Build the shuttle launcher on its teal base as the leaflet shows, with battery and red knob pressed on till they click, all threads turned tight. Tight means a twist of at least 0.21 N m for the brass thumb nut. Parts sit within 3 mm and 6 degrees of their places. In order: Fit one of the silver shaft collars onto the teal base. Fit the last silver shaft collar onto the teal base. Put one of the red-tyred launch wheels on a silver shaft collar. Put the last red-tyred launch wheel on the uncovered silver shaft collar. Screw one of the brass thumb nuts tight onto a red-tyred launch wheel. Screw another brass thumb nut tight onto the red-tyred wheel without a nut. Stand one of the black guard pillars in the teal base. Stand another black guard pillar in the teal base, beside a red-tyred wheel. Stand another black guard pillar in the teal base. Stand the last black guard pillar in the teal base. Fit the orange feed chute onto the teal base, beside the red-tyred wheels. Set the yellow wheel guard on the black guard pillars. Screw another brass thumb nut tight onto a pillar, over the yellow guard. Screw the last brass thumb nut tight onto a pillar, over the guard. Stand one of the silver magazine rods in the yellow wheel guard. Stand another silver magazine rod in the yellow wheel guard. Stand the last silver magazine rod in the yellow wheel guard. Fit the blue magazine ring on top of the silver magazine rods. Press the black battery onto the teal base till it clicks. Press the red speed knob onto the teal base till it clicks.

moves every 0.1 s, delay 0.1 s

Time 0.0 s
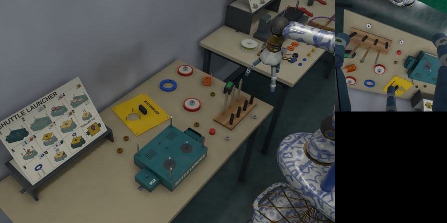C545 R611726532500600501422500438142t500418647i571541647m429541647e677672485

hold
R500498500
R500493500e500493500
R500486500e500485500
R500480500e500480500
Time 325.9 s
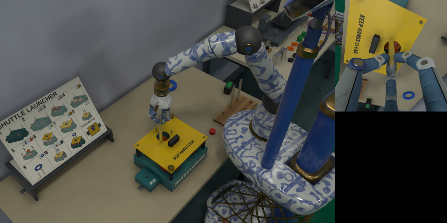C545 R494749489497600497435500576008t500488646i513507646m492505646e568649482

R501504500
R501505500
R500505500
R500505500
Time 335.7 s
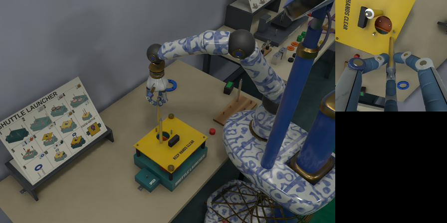C545 R490741508500600500432500573008t500488646i511506646m490505646e562652482

R498505499
hold
R501500501
hold
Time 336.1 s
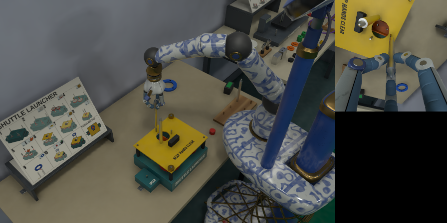C545 R488744506500600500432500573008t500488646i511506646m490505646e561654481

hold
R500501499
R500503498500500499500
R500505499
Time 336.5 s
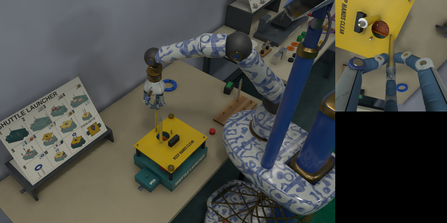C545 R488744506500600500432500573008t500488646i511506646m490505646e561654481

R500505500
R500505500
R500505500
R500505500
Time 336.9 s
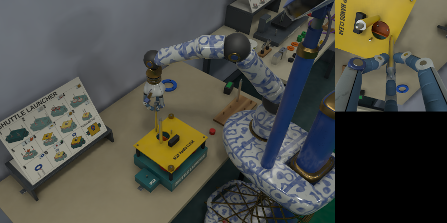C545 R488747506501600500432501573008t500488646i511506646m490505646e559655481

R500505500
R501505500
R501505500
R500504500
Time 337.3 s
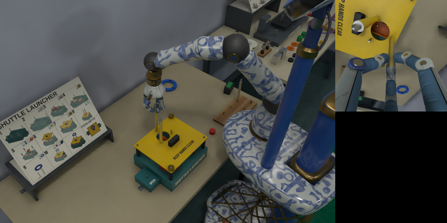C545 R488749506501600500432501573008t500488646i511506646m490505646e559655481

R500504500
R500505500
R500505500
R500505500
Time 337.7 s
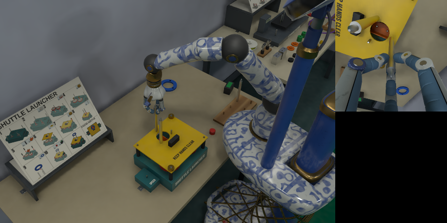C545 R488752506501600500432501573008t500488646i511506646m490505646e558656481

R500505500
R500504500
R500503500
R500502500
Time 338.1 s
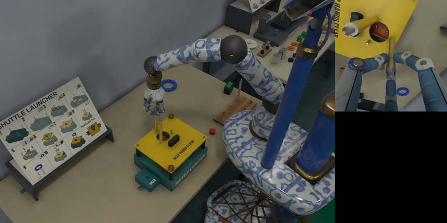C545 R488754506500600500432501573008t500488646i511506646m490505646e557656481

hold
R500500500t501512493i484492490m514490490
hold
hold
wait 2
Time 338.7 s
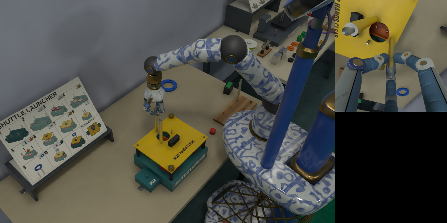C545 R488754506500600500432501573008t500488646i511506646m490505646e557657481

hold
R501499500t500507497i491496496m508495496
Rt500501500i499500500m501499500
R500498500t500499500i501500500m499500500
R500497500t500499500i501501500m499501500
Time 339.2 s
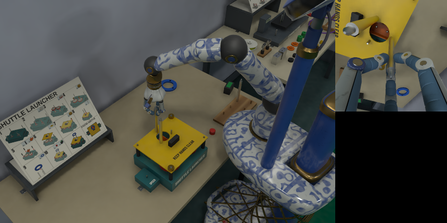C545 R488754506500600500432501573010t500487646i512507646m489505647e557656481

R500491500t500498499i501501499m499501499
R500481500t500498499i502501499m498501499
R501470501500499500500t500492500i507504500m492505500
R504464503t500489500i510505500m489507500
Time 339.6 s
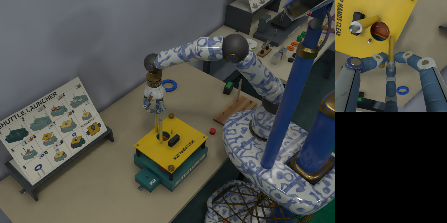C545 R488749506500600500432501573014t500485646i513508646m488506646e559655481

R513469510500499500500t500490501i508505501
R523481518500498500500
R535490527
R543497534500498499500i501501500
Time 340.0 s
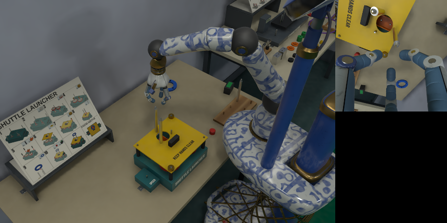C545 R494736510500600500430500572036t500474646i522513646m478513646e567649484

R548500538500498499500
R550500538500498500500i501500500
R550499538500498500500
R549499539500498499500
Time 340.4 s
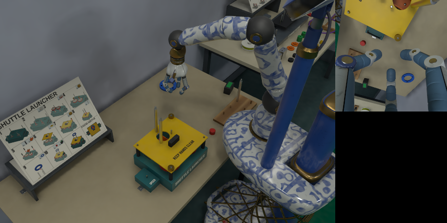C545 R514736526499600499428500570038t500473647i523514647m477513646e581642490

R548500538500498499500
R549500538501497499500
R550500538
R549500539500498499500
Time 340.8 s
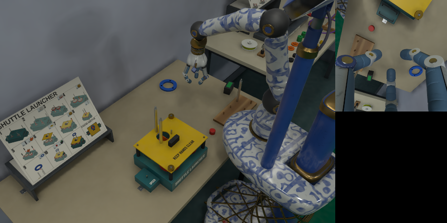C545 R539736545499600500425500566038t500473647i523513647m477513646e595639495

R549500540500498499500
R549502539501498499500
R548507538501498499500e495502508
R548512538501498499500e486504513
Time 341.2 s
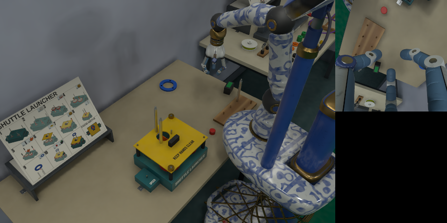C545 R559736560499600499423500564038t500473647i523513647m477513646e598638498

R546519537501498499500
R545526536501498500500
R542532534501498500500
R540536532501498499500
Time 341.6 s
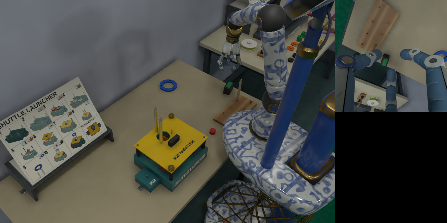C545 R580744576499600499421500562038t500473647i523513647m477513646e590641507

R537537529501498499500
R533536526501498500500
R528532522501498500500
R521527517
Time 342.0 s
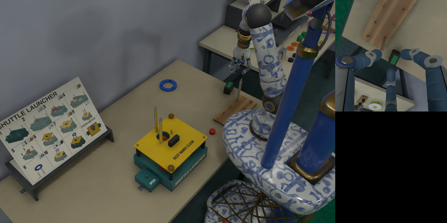C545 R596760589500600499419500559038t500473647i523513647m477513646e585650525

R512521510
R505514505e497508509
R501507501e496504503
R500502500
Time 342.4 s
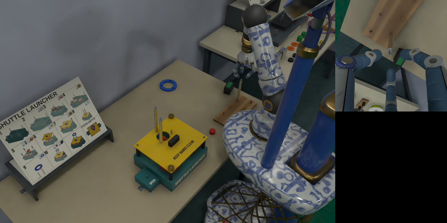C545 R602770594500600499419500558038t500473647i523513647m477513646e585655534

hold
hold
R500509500t500505500i496498500m504498500
R500520500
